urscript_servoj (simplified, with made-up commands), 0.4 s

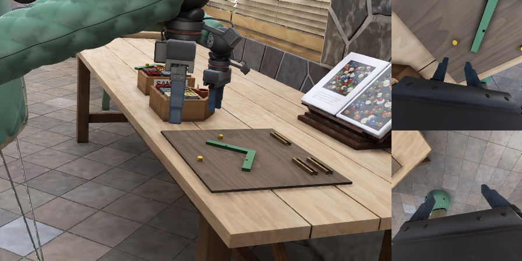R joints 102 78 -79 109 -80 110 -147, 639 -540 1076, 0 0 -100, 0 -100 0, 110. L joints 110 44 -112 109 101 -79 36, 740 178 896, 0 1 -100, -43 -90 0, 40. Torso joints 526. Camera 662 -1408 1310, 2 95 -30, 100 1 9
right: servoj([1.7725, 1.3527, -1.3813, 1.8970, -1.4035, 1.9173, -2.5645])
right: rq_move(0)
left: servoj([1.9161, 0.7644, -1.9468, 1.9021, 1.7581, -1.3707, 0.6276])
left: rq_move(163)
set_torso([0.526])

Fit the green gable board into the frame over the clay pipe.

right: servoj([1.7745, 1.3519, -1.3800, 1.8980, -1.4021, 1.9195, -2.5621])
left: servoj([1.8561, 0.5964, -1.9405, 1.7590, 1.7598, -1.3272, 0.6519])
set_torso([0.525])
